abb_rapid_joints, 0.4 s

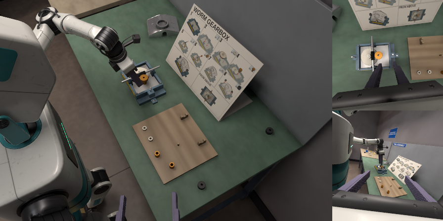R joints -31 34 65 134 -45 81 -55, 280 -266 234, 47 87 -12, 88 -45 14, 128. L joints 93 54 -79 120 -97 94 69, 455 218 116, 28 -1 -96, 8 -100 3, 40. Torso joints 338. Base. Camera 250 -445 936, 25 48 -84, 88 -48 -2
T_ROB_R: MoveAbsJ [-30.6,34.3,64.5,134.3,-44.9,81.4,-55.0], vmax, fine, tool0;
T_ROB_R: g_MoveTo 128.0;
T_ROB_L: MoveAbsJ [92.7,54.4,-78.8,120.0,-96.9,93.5,69.5], vmax, fine, tool0;
T_ROB_L: g_MoveTo 40.2;
Set_torso [338.1];
Set_base [0.0,0.0,0.0];

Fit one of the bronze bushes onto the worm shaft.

T_ROB_L: MoveAbsJ [92.0,36.3,-78.4,104.9,-84.9,99.0,79.3], vmax, fine, tool0;
